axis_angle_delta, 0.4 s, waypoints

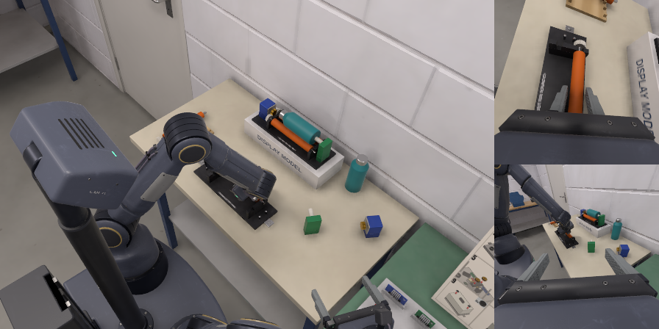R 357 -304 269, 36 88 -30, 92 -39 -2, 110. L 468 190 42, 17 61 -77, 96 7 26, 34. Base. Camera -47 -468 1176, 40 49 -78, 78 -63 1

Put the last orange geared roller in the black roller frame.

right position: 0.0 0.0 0.0; rotation: -0.66 -0.75 -0.01 0.1
left position: -0.7 1.0 4.2; rotation: 0.37 0.12 -0.92 4.7
base: 0.0 0.0 0.0
